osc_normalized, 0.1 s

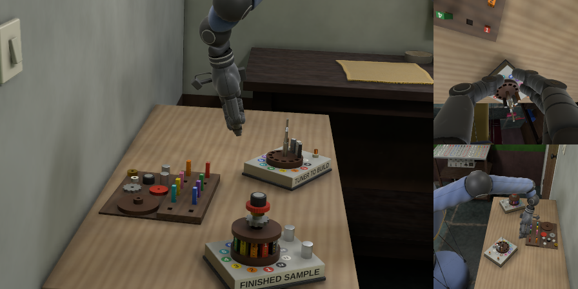R 778 -149 150, -23 -21 -95, 11 -98 18, 22, tips 0 -14 177, 15 21 178, -15 39 178. Base. Camera 788 1603 718, 2 -94 -33, -100 -3 4

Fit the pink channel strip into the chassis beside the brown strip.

[0.115, 0.111, -0.013, 0.000, 0.004, 0.228, 0.72, 0.000, 0.000, 0.000, 0.000, 0.000, 0.000, 0.000, 0.000, 0.000, 0.000, 0.000, 0.000]
